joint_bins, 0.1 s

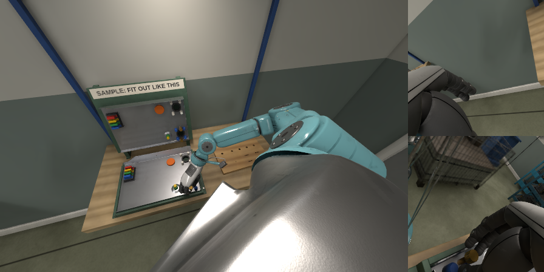R joints 25 66 -59 117 83 -44 -53, 286 -216 54, 2 1 -100, 8 100 2, 23, tips 15 28 124, 24 66 126, 6 66 125. L joints 11 65 -5 144 48 -88 49, 361 302 255, 0 0 -100, -100 0 0, 96, tips 15 12 123, 21 -106 124, 4 -106 125. Torso joints 436. Base. Head -50 46. Camera 83 -62 634, 45 -53 -72, -76 -65 0

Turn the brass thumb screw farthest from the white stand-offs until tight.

140 116 124 117 135 97 94 61 128 128 128 128 128 128 128 128 128 128 128 128 128 128 128 128 255 128 128 128 128 128 128 128 128 128 128 128 128 128 128 128
